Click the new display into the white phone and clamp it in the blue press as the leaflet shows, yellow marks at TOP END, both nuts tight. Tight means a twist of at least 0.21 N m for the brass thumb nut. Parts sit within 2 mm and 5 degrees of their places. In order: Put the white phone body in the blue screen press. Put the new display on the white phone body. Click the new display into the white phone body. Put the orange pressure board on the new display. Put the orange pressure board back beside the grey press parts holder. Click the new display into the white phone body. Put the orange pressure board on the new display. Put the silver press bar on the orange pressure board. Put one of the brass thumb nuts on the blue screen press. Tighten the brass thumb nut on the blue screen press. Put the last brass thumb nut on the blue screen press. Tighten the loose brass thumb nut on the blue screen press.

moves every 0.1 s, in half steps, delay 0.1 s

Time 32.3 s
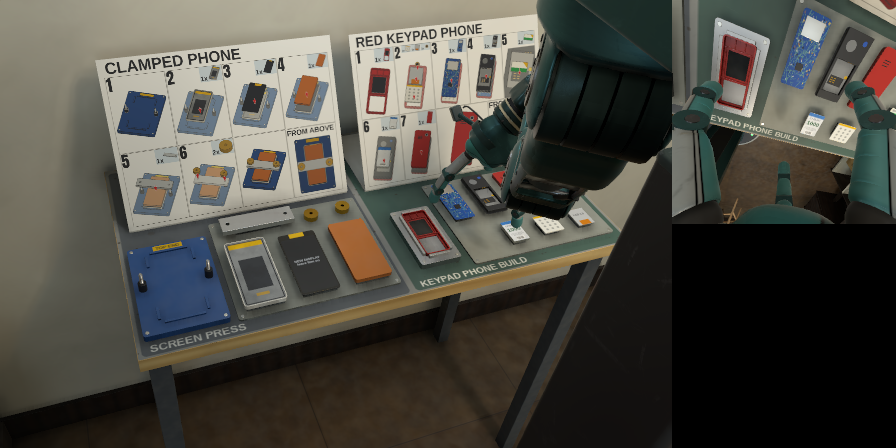C542 R578682476500600506598499518148t500416653i573542653m427542653e575624412

hold
R491500495502500501500t500506500i495497500m505497500
R475498488504498505500t500512500i490494500m510494500
R451496476509498508500t500511500i490494500m510494500
R428494465512498512500t500509500i491495500m509495500
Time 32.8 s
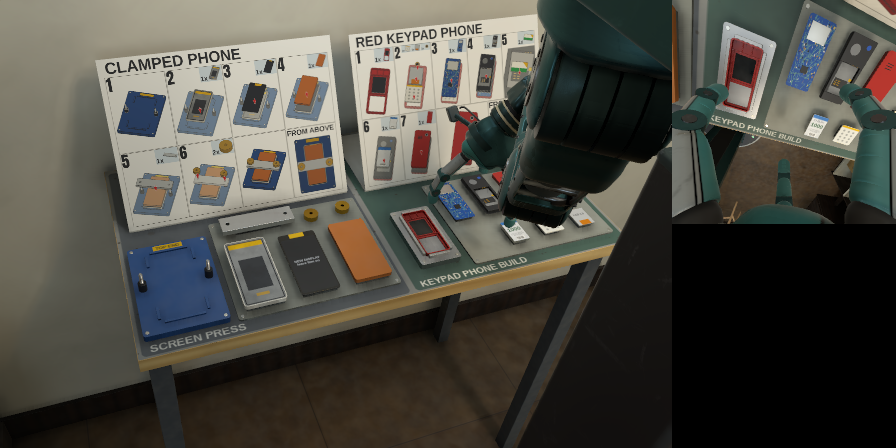C542 R573681474497599510598501519130t500426653i564537653m436537653e573628408

R411494455515498514500t500506500i491495500m509495500
R399494450519498516500t500505500i497498500m503498500
R396496448519496518500t500505500i497498500m503498500
R396498448519496518500t500500501i495497500m505497500
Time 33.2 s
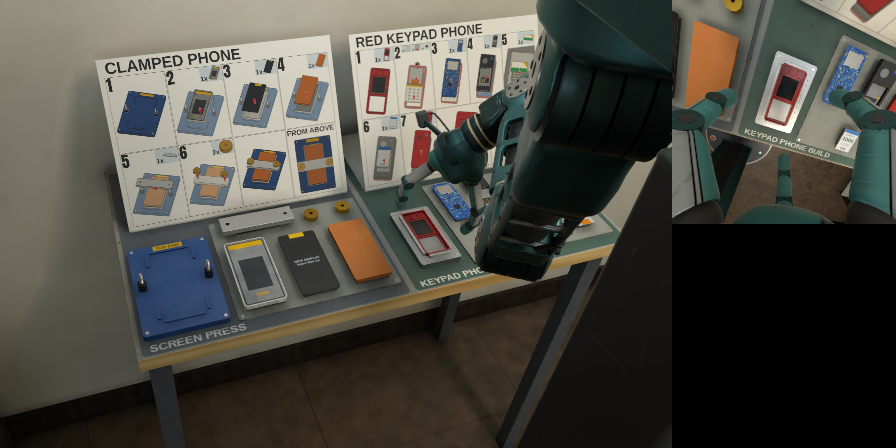C542 R553680464487597522597509521116t500434653i557533653m443533653e565638392

R397498451518496517500t500514501i475486499m525486499
R395498450518496517500t500501500i499499500m501499500
R395498450519496518500t500507499i494497500m506497500
R396500448520498517500t500495498i512507499m488507499
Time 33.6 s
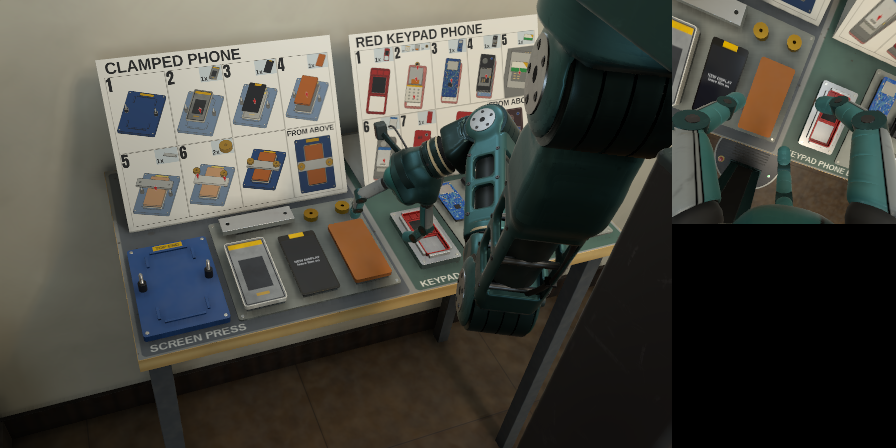C542 R531679455475591534595517525097t500439653i548528653m452528653e559644375

R396500448520498517500i507504499m493504499
R396500448520496517500
R399502450519496518500t500499500
R406502454518498517500
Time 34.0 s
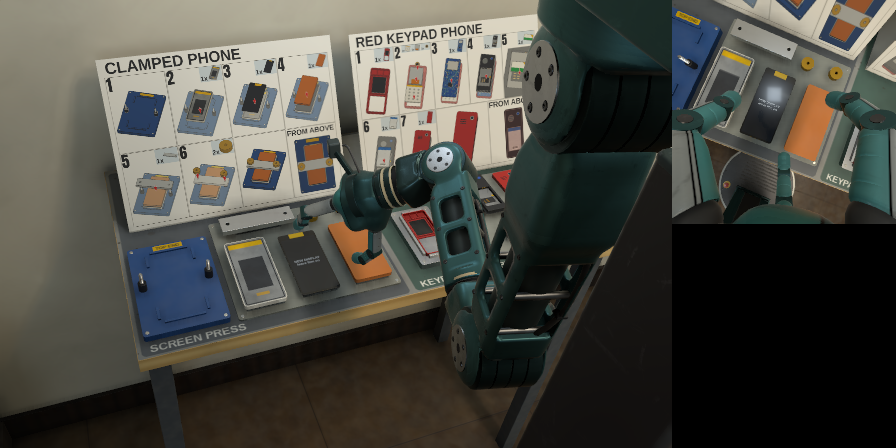C542 R509679445465582546593523530109t500436652i554531652m446531652e558645359

R415502459517498515500
R425502465516498512500
R438504471513498510500
R449504477509498508500
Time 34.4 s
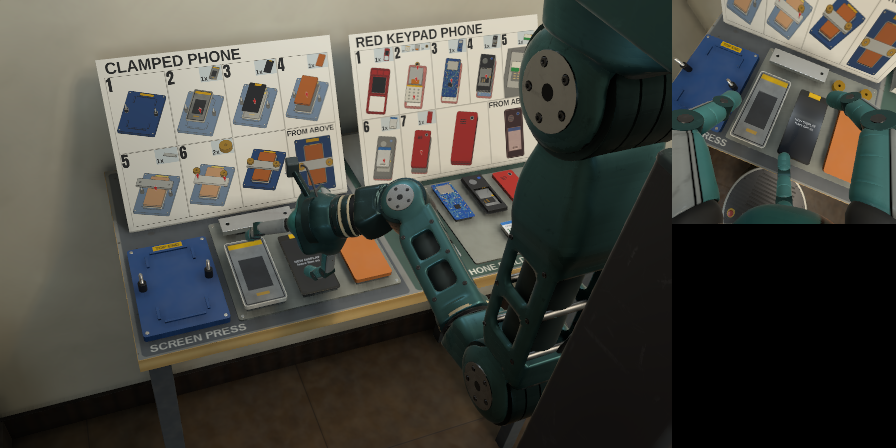C542 R493679437458573554590527533109t500437652i554531652m446531652e561645352

R462502482508498507500
R475502488506498506500
R485502494
hold
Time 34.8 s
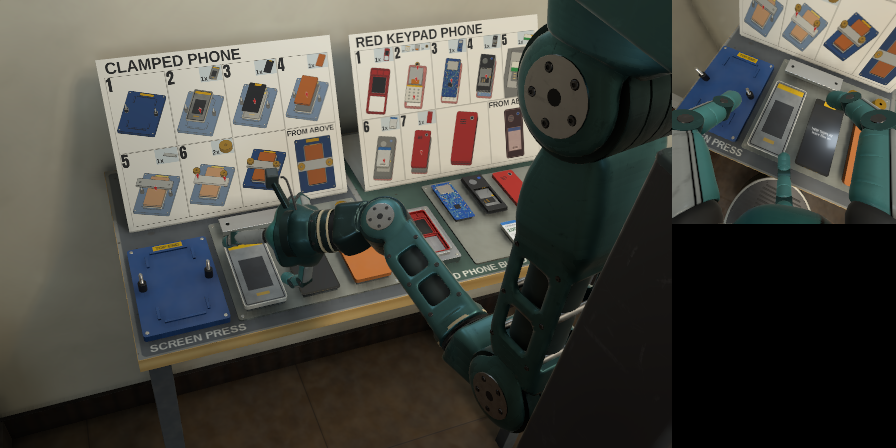C542 R487680435455570556589529535109t500437652i554531652m446531652e562645351

hold
R500500500
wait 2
R502500501 B500500502
R504500500 B501500504
R504500500 B502500507
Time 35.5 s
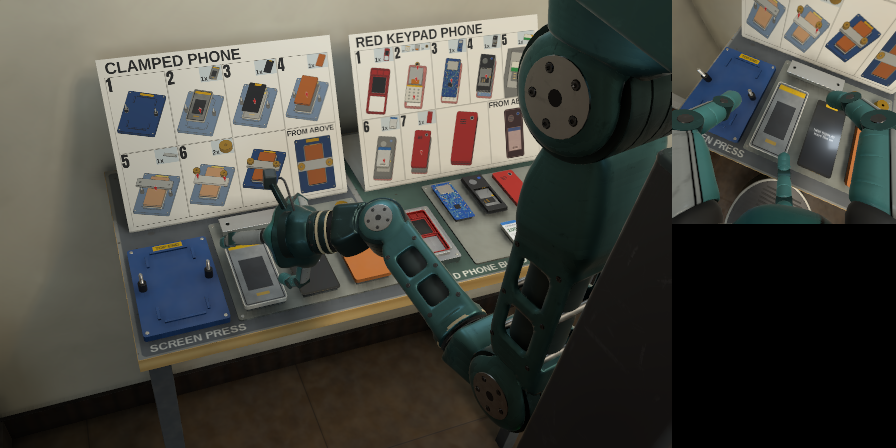C542 R486680434455569556589529535109t500437652i554531652m446531652e562645352

R506500501500502500500 B502500509
R508500502 B502500511
R511500504500504500500 B502500512
R514500504500504500500 B503500514
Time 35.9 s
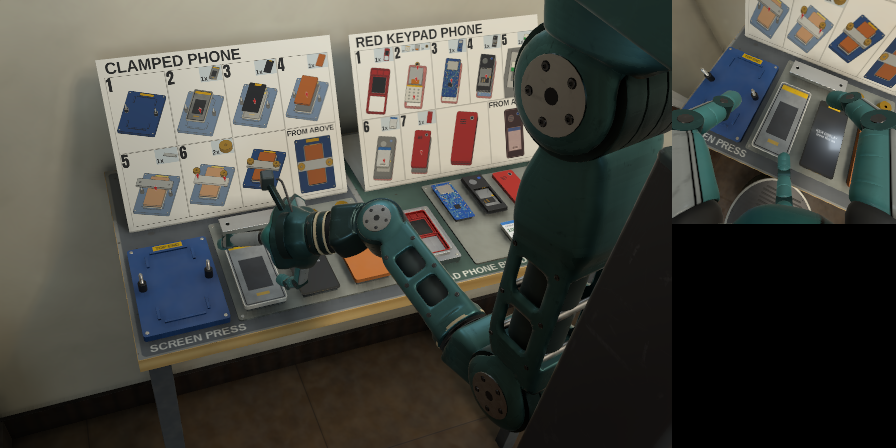C542 R485680433454569555588529537109t500437652i554531652m446531652e562645351

R518500506500504500500 B504500515
R519500507500506500500 B504500517
R520500509500506500500 B504500519
R523500509500506500500 B504500521
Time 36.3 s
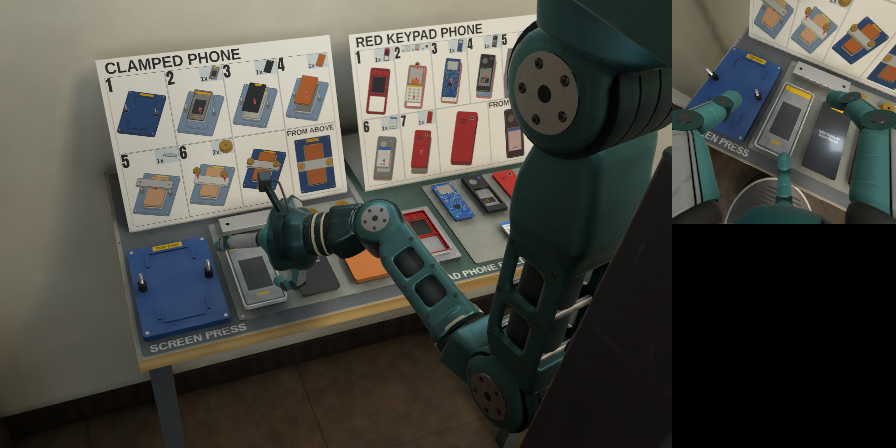C542 R484680433453569555588530537109t500437652i554531652m446531652e561645351

R526500511500506500500 B505500521
R528500512500508500500 B505500522
R530500513500510500500 B505500523
R531500514500510500500 B505500524
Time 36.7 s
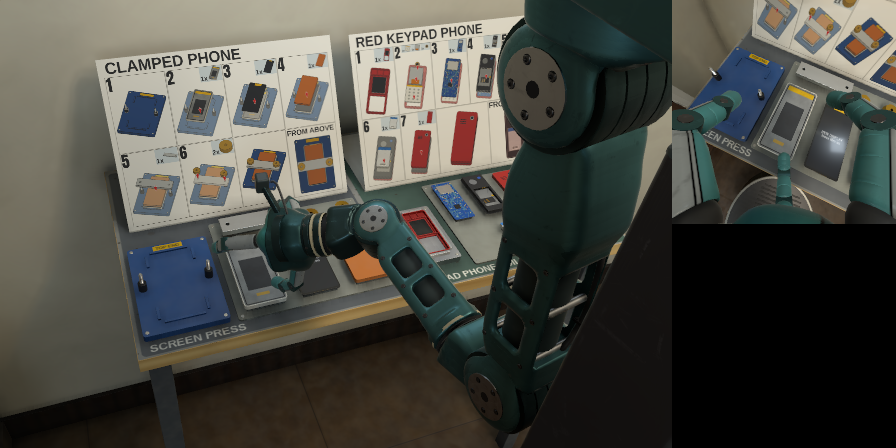C542 R483680432452569554587530539109t500437652i554531652m446531652e560644351

R531500514500508500500 B505500525
R533500515501508498500 B505500526
R535500516501510498500 B506500526
R535500516500510500500 B506500525
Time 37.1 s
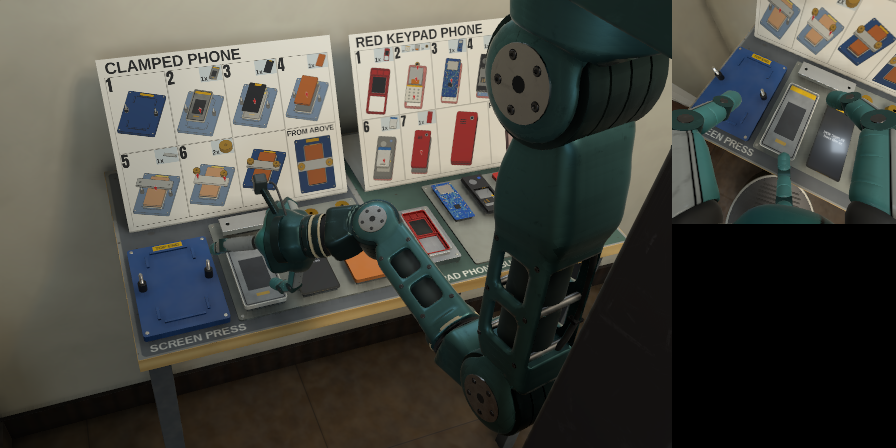C542 R483680431452569554587529540109t500437652i554531652m446531652e559644350

R534500517500510500500 B506500525
R534500517500510500500 B505500525
R534500517500512500500 B505500525
R534500517500512500500 B505500524
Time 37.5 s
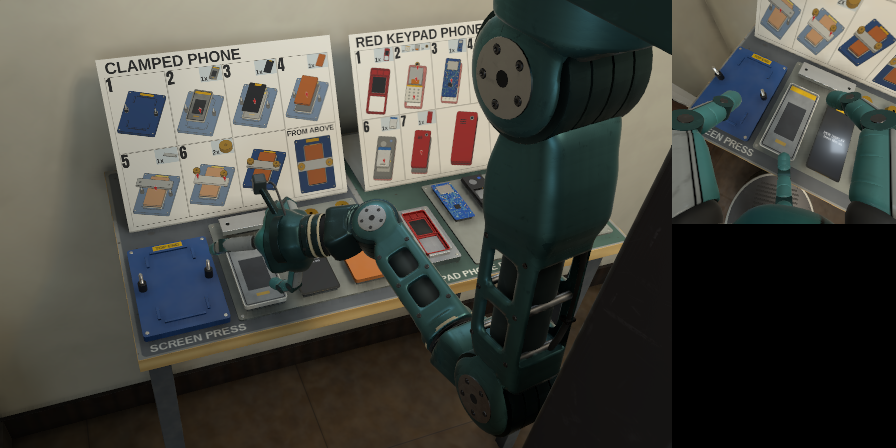C542 R483680431452569554587530540109t500437652i554531652m446531652e557644349

R534500517500510500500 B505500524
R534500517500510500500 B505500523
R532500516501510498500 B505500522
R530500515501508498500 B505500520
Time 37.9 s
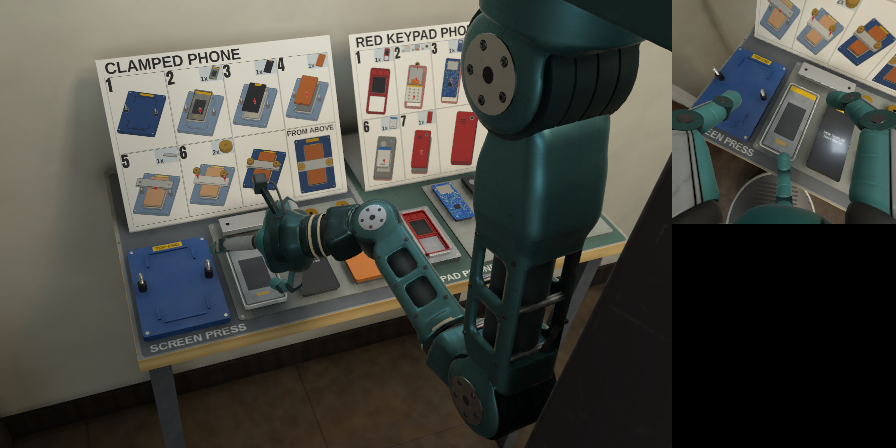C542 R483679431452569554587530539109t500437652i554531652m446531652e555643348

R530500515500508500500 B504500519
R529500514500508500500 B504500517
R525500512500508500500 B503500516
R522500513500508500500 B503500514
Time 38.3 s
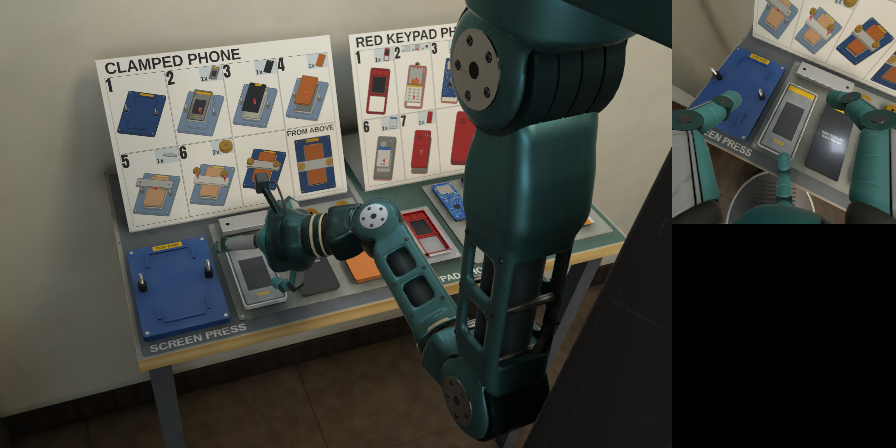C542 R484680432452569554587530539109t500437652i554531652m446531652e552643347

R521500512500508500500 B503500513
R521500512500506500500 B503500510
R517500510501506498500 B502500509
R513500510 B501500506
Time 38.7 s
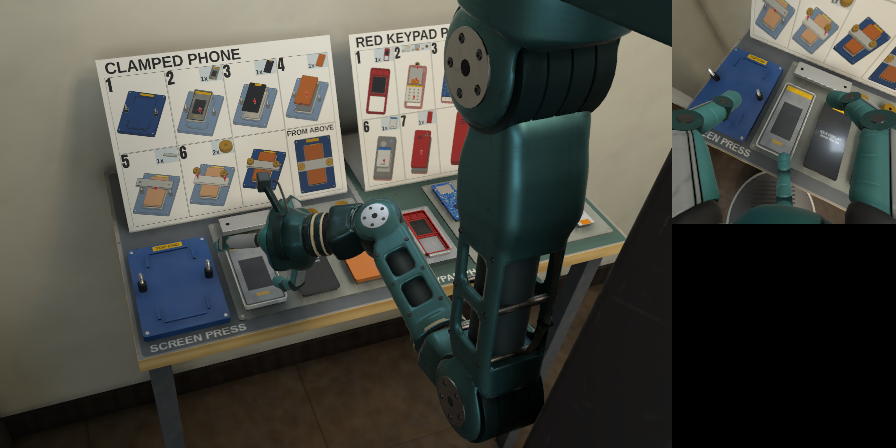C542 R484680433453569555588530538109t500437652i554531652m446531652e551643346

R510500506500504500500 B501500505
R510500506
R509500505500502500500
R504500505500502500500
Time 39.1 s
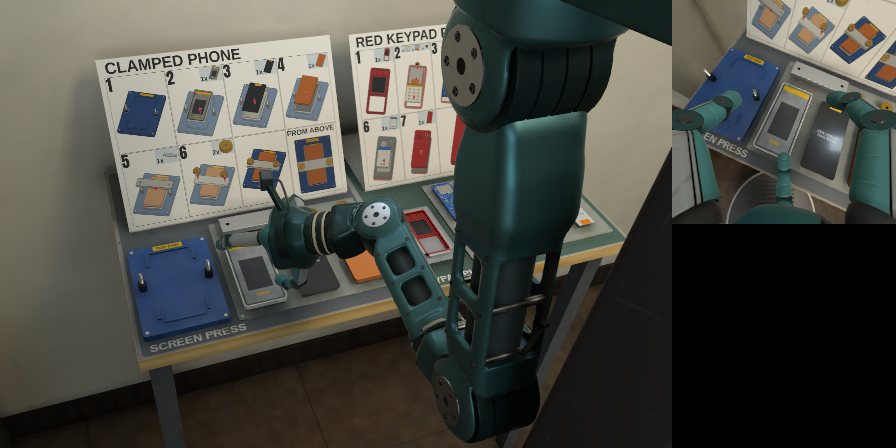C542 R485680434454569555588530537109t500437652i554531652m446531652e550643346

R504500505
hold
hold
hold
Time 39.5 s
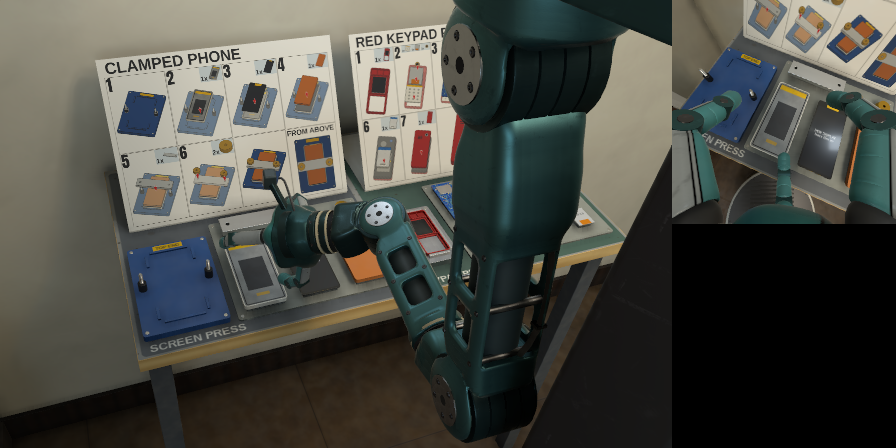C542 R486680434454569556588530536109t500437652i554531652m446531652e550643346

R499504506494500494500
R496510511486498487500
R492518518476496477500
R489526526467496469500
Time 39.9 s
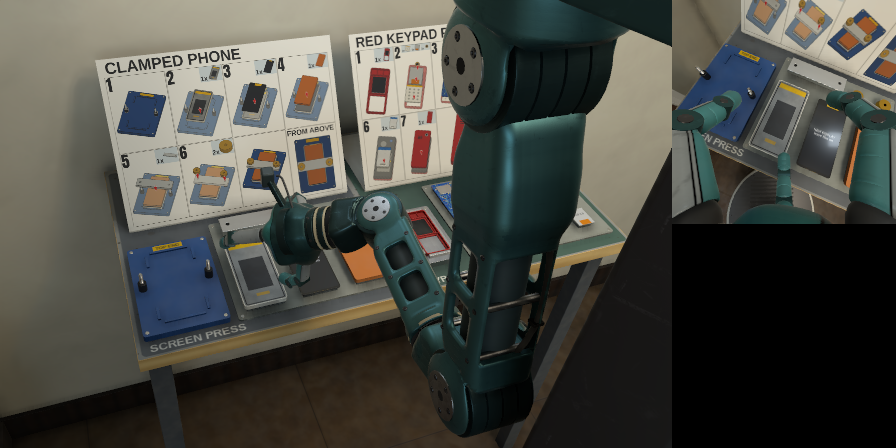C542 R486681436458575551590527535109t500437652i554531652m446531652e548644353

R488530532461494463500
R489534535458494461500
R490532533459494462500
R489530531461494463500
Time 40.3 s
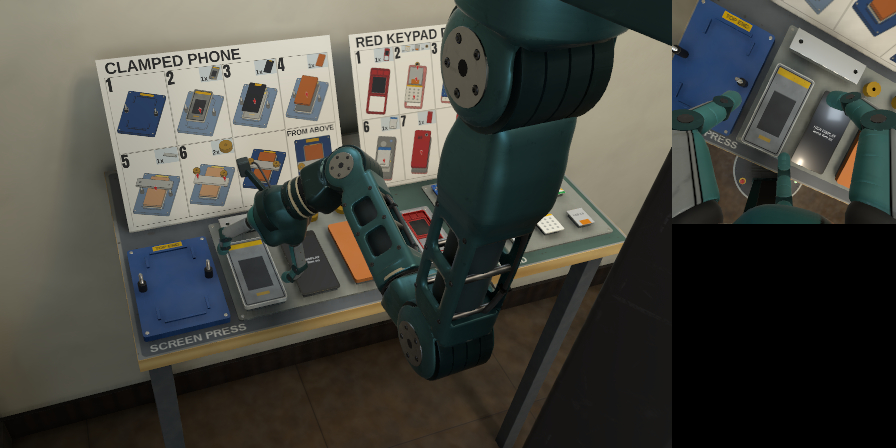C542 R484688442478594526594513533109t500437652i555531652m446531652e539645375

R489528526467494469500
R492530521472496477500
R496536514481498484500
R498538508489498491500
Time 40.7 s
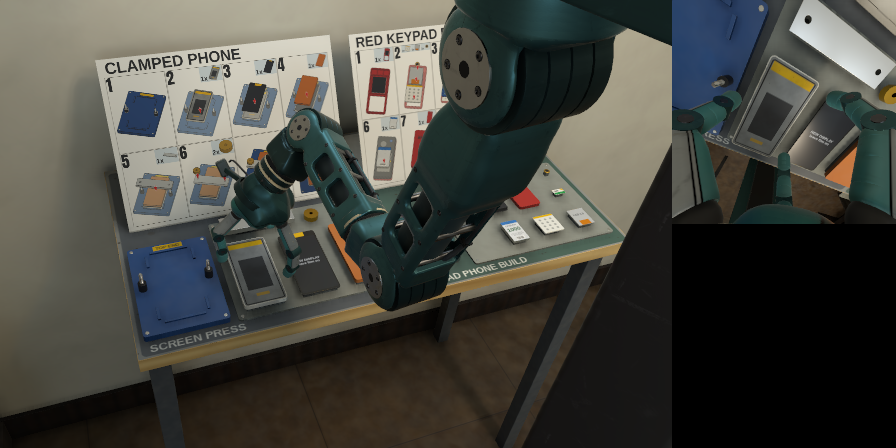C542 R483695446497600503594501535109t500437652i555531652m446531652e530640392

R499534502
R500526500
R500514500
R500504500500500500500
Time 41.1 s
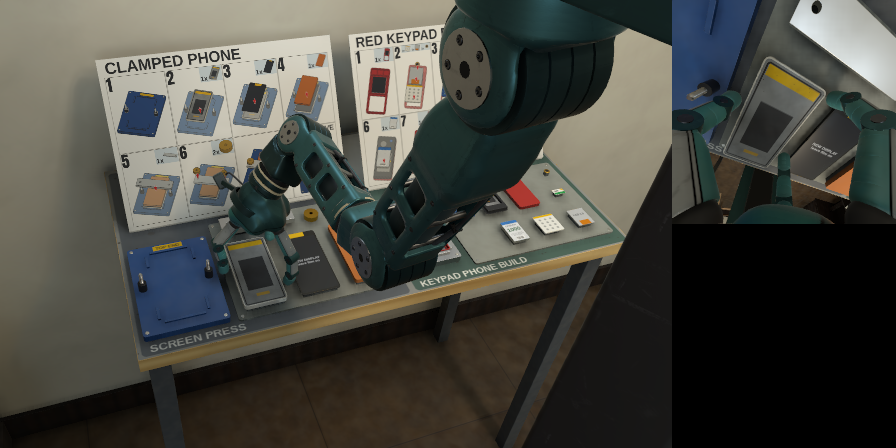C542 R483702446500600500593500535109t500437652i555531652m446531652e529640394

hold
hold
Rt500505500i497498500m503498500
Rt500507500i495497500m505497500
R500498500
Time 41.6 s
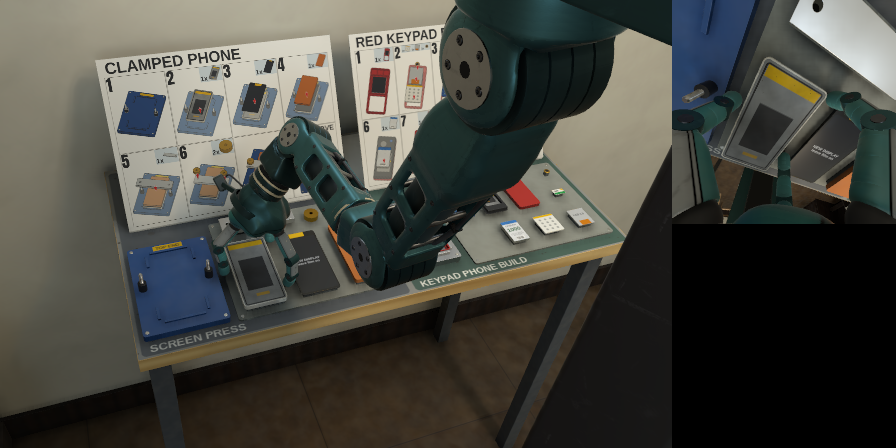C542 R483702446500600500593500535104t500440652i552530652m448530652e529640394

Rt500503500i495497500m505497500
Rt500497500i495497500m505497500
hold
Rt500497500i495497500m499500500
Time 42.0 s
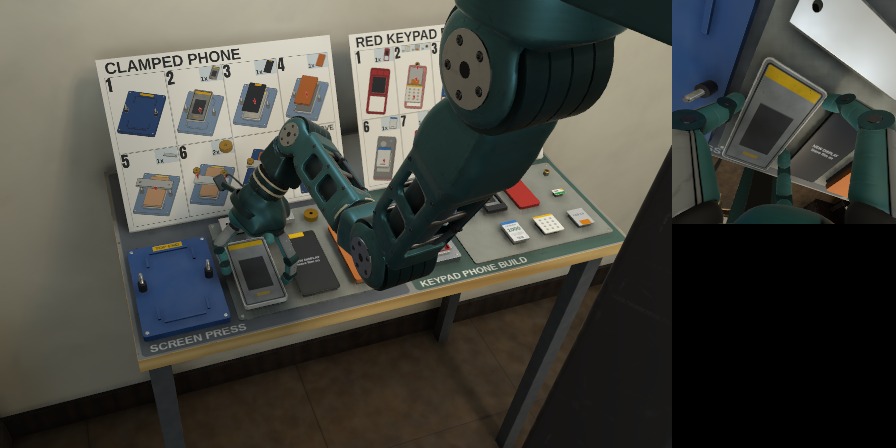C542 R483701447500600500594500535097t500440652i548527652m453527652e529640394

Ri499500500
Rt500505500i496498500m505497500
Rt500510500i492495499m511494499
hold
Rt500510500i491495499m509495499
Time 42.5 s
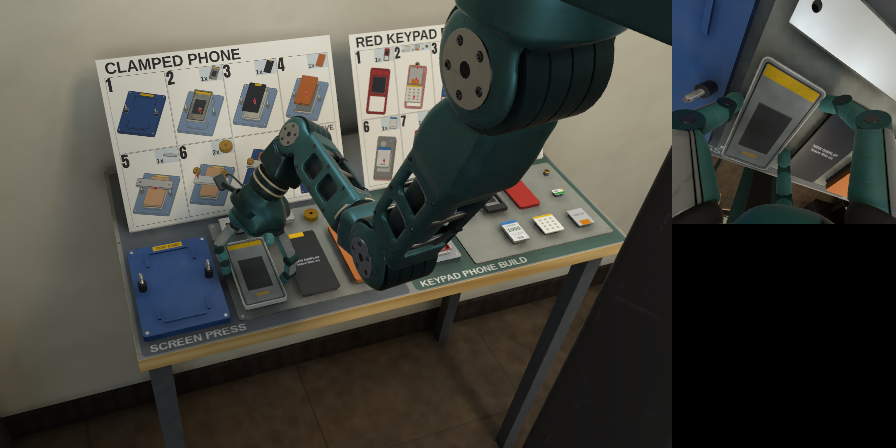C542 R483701447500600500594500535091t500441652i544525652m456526652e529640394

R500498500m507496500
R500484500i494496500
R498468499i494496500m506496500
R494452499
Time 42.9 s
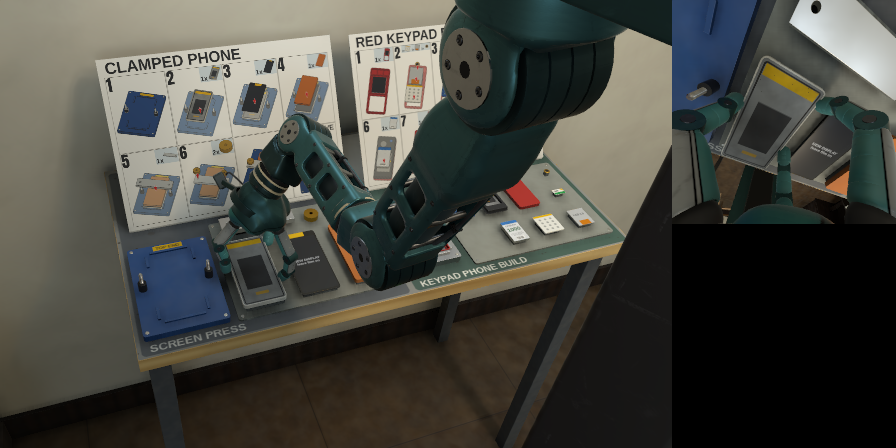C542 R483699447500600500593500536089t500441652i542525652m457525652e529640394

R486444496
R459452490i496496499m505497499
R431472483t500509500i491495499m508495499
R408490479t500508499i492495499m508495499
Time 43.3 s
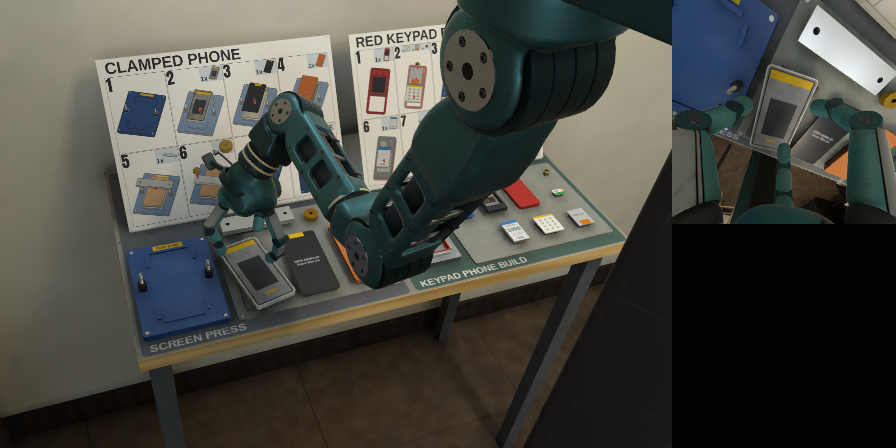C542 R475689445500600500593500535071t500452652i536521652m465520652e526639395

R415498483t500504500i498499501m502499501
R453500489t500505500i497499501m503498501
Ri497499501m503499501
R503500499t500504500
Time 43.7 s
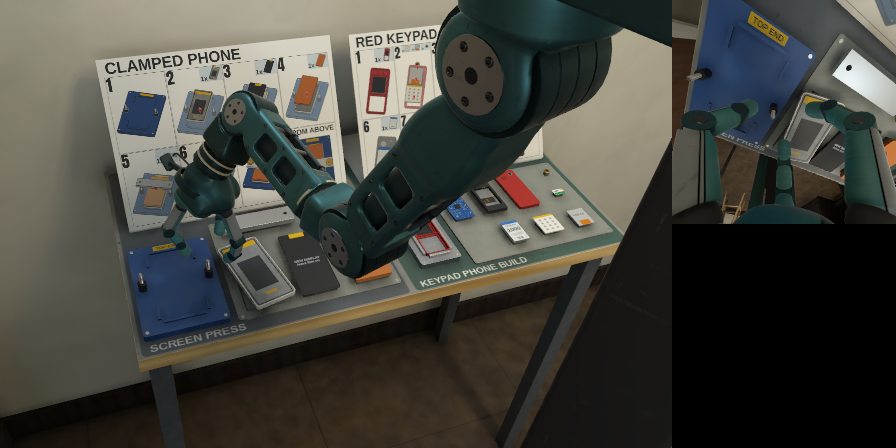C542 R464689442501600500593499535058t500459652i531518652m470518652e520637396

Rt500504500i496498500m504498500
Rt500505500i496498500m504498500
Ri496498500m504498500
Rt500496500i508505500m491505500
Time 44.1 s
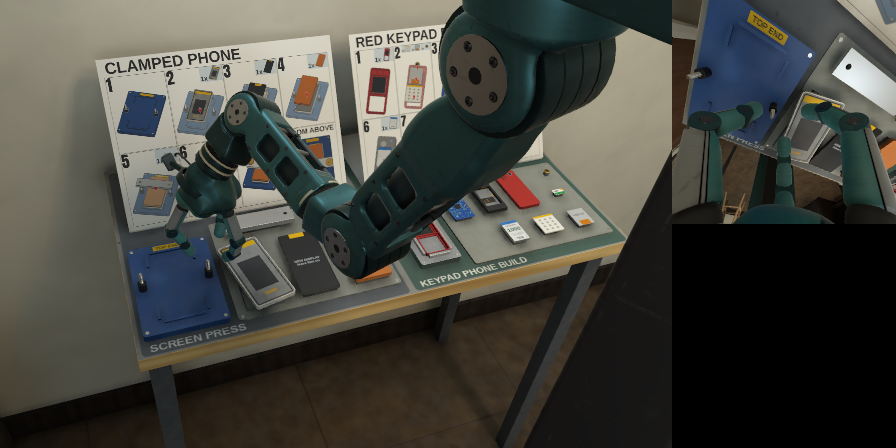C542 R464689442500600500594500535048t500464652i527515652m474515652e520637396

Rt500489500i514508500m485508500
Rt500484500i518511500m481511500
Rt500482500i518510500m482510500
Rt500482500i517510500m483510500
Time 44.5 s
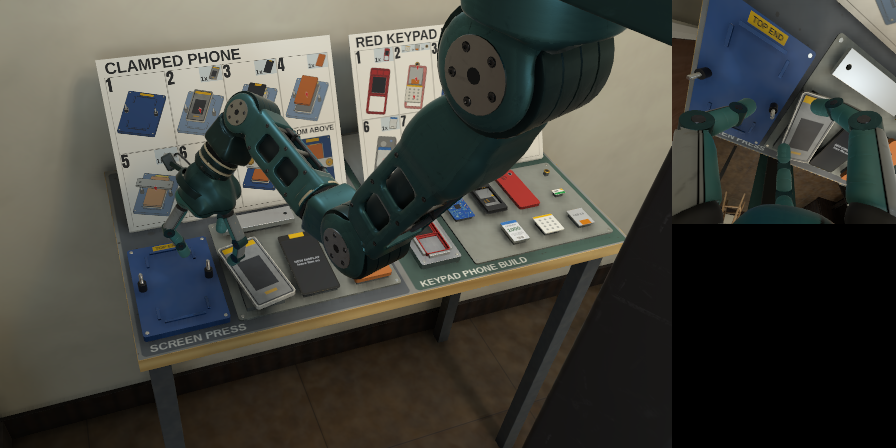C542 R464689442500600500594500535084t500449652i543525653m456525653e520637396

hold
hold
hold
hold
hold
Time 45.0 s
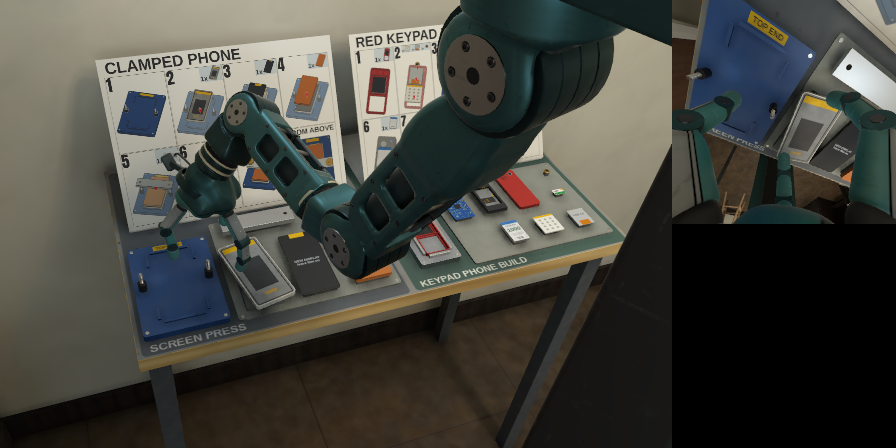C542 R464689442500600500593500535110t500437652i555532653m445532653e520637396

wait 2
R512500503500496500500t500502500
R528502507500490500500t500506500i495497500m505497500
R546502513500484500500t500503500i498499500m501499500
R558504516500480500500t500502500i498499500m502499500
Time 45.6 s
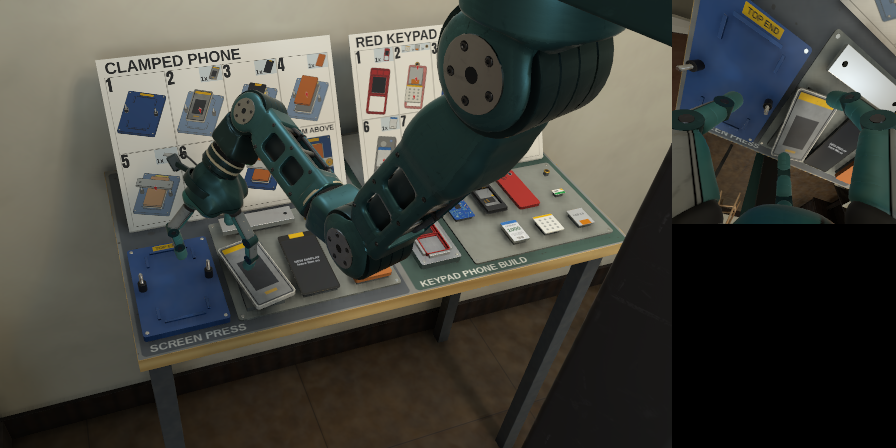C542 R469689444500600500591500541104t500441652i552530653m447530653e522637396

R562506518500480500500t500505500i494497500m506497500
R555512516500482500500t500498500i499499500m501499500
R540524512498486499500t500502500i494497500m506497500
R525536505499490497500t500497500i503502500m498501500
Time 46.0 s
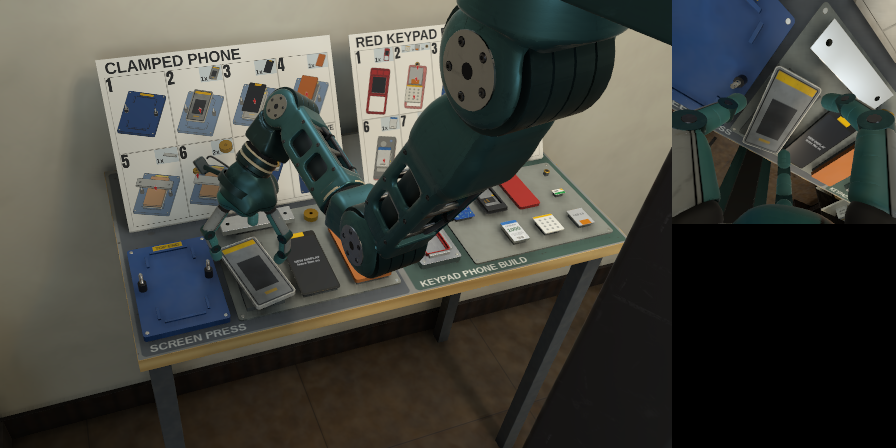C542 R480692447499600500585501553099t500441652i549529653m450529653e526638398

R511540502
R503540502
R499534502
R500524500
